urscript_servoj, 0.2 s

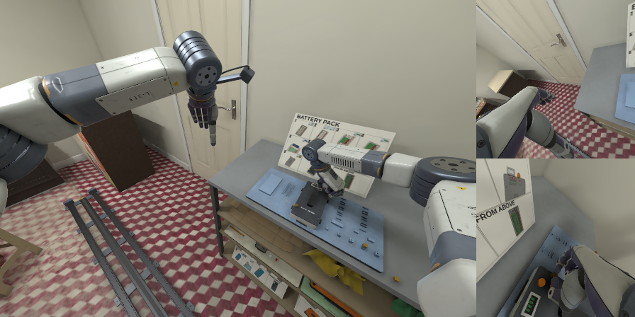R joints 88 57 -105 76 80 -108 159, 500 -497 39, 1 1 -100, -77 -64 -1, 3, tips 16 34 106, 18 57 108, 7 45 63, -10 42 56, -22 42 51. L joints 112 11 -84 82 -105 91 -110, 589 -39 341, 0 0 -100, -100 0 0, 96, tips 15 12 123, 21 -106 124, 4 -106 125, -13 -107 122, -28 -104 102. Torso joints 684. Base. Camera 135 -19 562, 79 -18 -58, -23 -97 0
servoj([1.5426, 0.9977, -1.8346, 1.3303, 1.3970, -1.8797, 2.7677]) # right
rq_move(248) # right
set_thumb([0.016, 0.034, 0.106]) # right
set_index([0.018, 0.057, 0.108]) # right
set_middle([0.007, 0.045, 0.063]) # right
set_ring([-0.010, 0.042, 0.056]) # right
set_little([-0.022, 0.042, 0.051]) # right
servoj([1.9501, 0.1907, -1.4683, 1.4321, -1.8373, 1.5842, -1.9157]) # left
rq_move(0) # left
set_thumb([0.015, 0.012, 0.123]) # left
set_index([0.021, -0.106, 0.124]) # left
set_middle([0.004, -0.106, 0.125]) # left
set_ring([-0.013, -0.107, 0.122]) # left
set_little([-0.028, -0.104, 0.102]) # left
set_torso([0.684])
set_base([0.000, 0.000, 0.0000])

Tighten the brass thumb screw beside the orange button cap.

servoj([1.5290, 0.9798, -1.8212, 1.2730, 1.4307, -1.8984, 2.8024]) # right
rq_move(255) # right
set_thumb([0.019, 0.039, 0.104]) # right
set_index([0.019, 0.052, 0.105]) # right
set_ring([-0.010, 0.042, 0.057]) # right
servoj([1.9499, 0.1881, -1.4686, 1.4288, -1.8372, 1.5838, -1.9164]) # left
set_base([0.000, 0.000, -0.0001])
